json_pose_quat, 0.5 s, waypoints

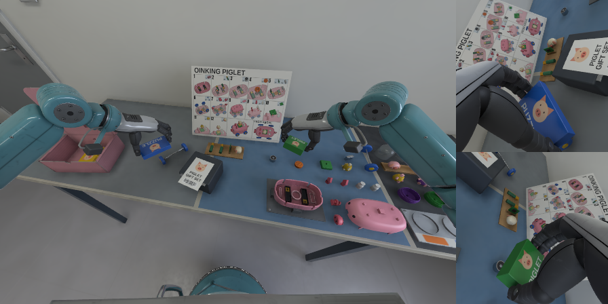R 515 -229 923, 13 -7 -99, 62 79 2, 57, tips 15 10 124, 21 82 125, 4 82 125. L 515 231 922, 12 7 -99, -60 80 -2, 86, tips 14 6 125, 21 -94 125, 4 -96 125. Base. Camera 176 -2 1284, 64 -1 -76, -2 -100 0
{"right": {"position": [0.515, -0.229, 0.923], "rotation": [0.071, 0.325, 0.943, -0.012], "gripper": 0.057, "thumb": [0.015, 0.010, 0.124], "index": [0.021, 0.082, 0.125], "middle": [0.004, 0.082, 0.125]}, "left": {"position": [0.515, 0.231, 0.922], "rotation": [0.066, -0.315, 0.947, 0.013], "gripper": 0.086, "thumb": [0.014, 0.006, 0.125], "index": [0.021, -0.094, 0.125], "middle": [0.004, -0.096, 0.125]}, "base": [0.000, 0.000, 0.000]}

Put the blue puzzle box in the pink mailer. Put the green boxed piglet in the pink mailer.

{"right": {"position": [0.514, -0.228, 0.925], "rotation": [0.071, 0.328, 0.942, -0.013], "gripper": 0.043, "thumb": [0.015, 0.024, 0.123], "index": [0.021, 0.074, 0.124], "middle": [0.004, 0.075, 0.124]}, "left": {"position": [0.514, 0.232, 0.924], "rotation": [0.070, -0.320, 0.945, 0.011], "gripper": 0.071, "thumb": [0.015, -0.005, 0.127], "index": [0.021, -0.083, 0.126], "middle": [0.004, -0.093, 0.125]}, "base": [0.004, 0.163, -0.010]}
